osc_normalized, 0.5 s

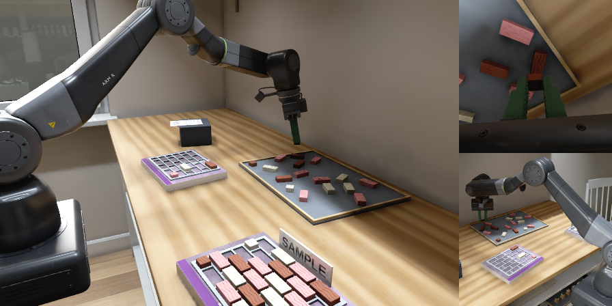R 794 110 75, 17 -11 -98, 56 83 1, 17. Base. Camera 191 -702 370, 40 86 -32, 90 -43 -2

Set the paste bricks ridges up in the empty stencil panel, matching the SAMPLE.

[-0.695, 0.006, 0.006, 0.015, 0.017, -0.455, 0.99, 0.000, 0.000, 0.000]
